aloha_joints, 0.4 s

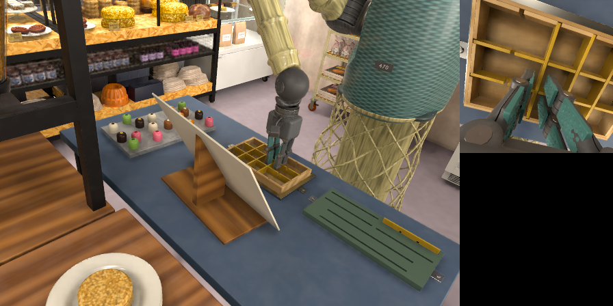R joints 121 24 38 112 -71 -47 74, 673 -99 33, 0 0 -100, -12 -99 0, 18. Torso joints 659. Camera 1456 271 586, -69 -48 -54, -61 78 10
[2.118, 0.422, 0.656, 1.952, -1.242, -0.816, 1.287, 0.16, 0.659]

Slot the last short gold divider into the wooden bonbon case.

[2.135, 0.426, 0.662, 1.957, -1.226, -0.828, 1.273, 0.16, 0.659]
